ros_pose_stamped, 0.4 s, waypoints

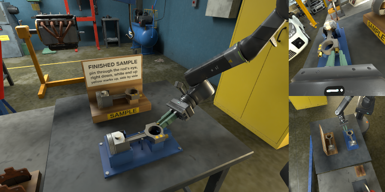R 620 -178 55, 70 56 -44, 49 -83 -26, 14. Base. Camera 628 290 465, 11 -85 -52, -99 -13 1
pose: {position: {x: 0.6204, y: -0.1778, z: 0.0551}, orientation: {x: -0.834, y: -0.159, z: -0.468, w: 0.244}}
gripper: {position: 0.0141}
base: {forward: 0.0000, left: 0.0000, turn_left: 0.000}

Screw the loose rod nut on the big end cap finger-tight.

pose: {position: {x: 0.6205, y: -0.1781, z: 0.0549}, orientation: {x: -0.765, y: 0.085, z: -0.298, w: 0.564}}
gripper: {position: 0.0086}
